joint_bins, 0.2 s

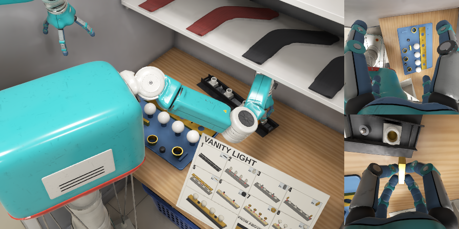R joints -48 46 55 84 58 -93 153, -53 -756 93, -12 -5 -99, -89 45 8, 14, tips 0 -14 122, 15 0 122, 0 14 122, -15 0 122. L joints 155 22 -92 87 136 -67 -122, 272 -140 511, 32 -19 -93, 78 -50 37, 126, tips 0 73 123, 73 0 123, 0 -73 123, -73 0 123. Torso joints 556. Base. Camera -698 70 1157, 58 -36 -73, -51 -86 2

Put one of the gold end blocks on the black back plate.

142 133 128 91 115 143 124 0 128 128 128 128 128 128 128 128 128 128 128 128 128 128 128 129 128 129 129 255 128 128 128 128 128 128 128 128 128 128 128 128 129 128 128 128
